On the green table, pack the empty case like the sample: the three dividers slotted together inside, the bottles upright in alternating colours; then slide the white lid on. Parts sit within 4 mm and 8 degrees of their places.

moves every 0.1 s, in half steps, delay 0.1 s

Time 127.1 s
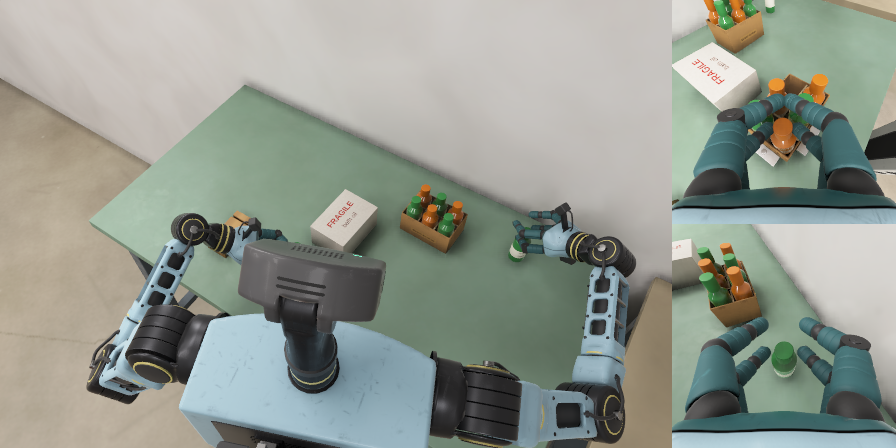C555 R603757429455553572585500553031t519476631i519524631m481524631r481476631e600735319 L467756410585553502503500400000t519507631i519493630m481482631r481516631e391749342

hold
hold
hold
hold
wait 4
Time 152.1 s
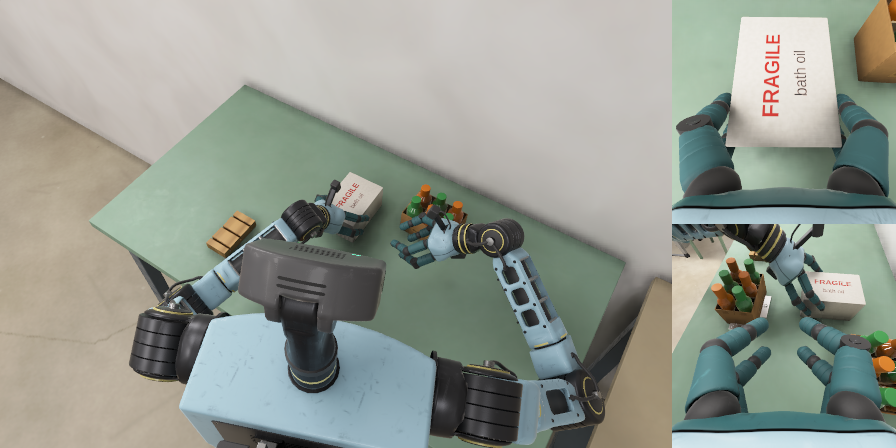C555 R531745413427557536544500590031t519476631i519524631m481523631r481476631e595740325 L497773452539571559584500445100t519558632i519442632m481441632r481559631e417748372

L499472498t500489502i500516503m500518503r500482503
L496456498500506500500t500489502i500518503m500519503r500480503
L495446497500518500500
L492442494500530500500i500517502m500518503r500481503
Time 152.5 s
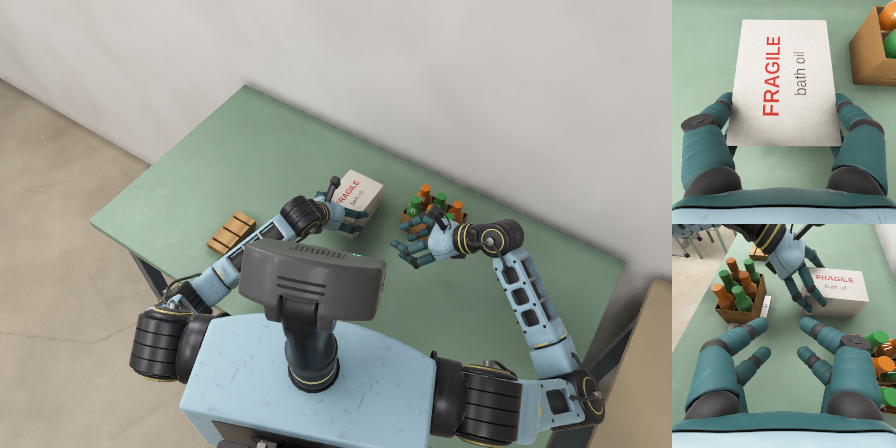C555 R531745413427557536544500590031t519476631i519524631m481523631r481476631e595740325 L497767452540571558582500443097t519556632i519443633m481442632r481558632e416746374

L488442489500538500500
L482442481500544500500
L475444474500546500500t500491501i500515502m500517503r500482503
L468442464500548500500
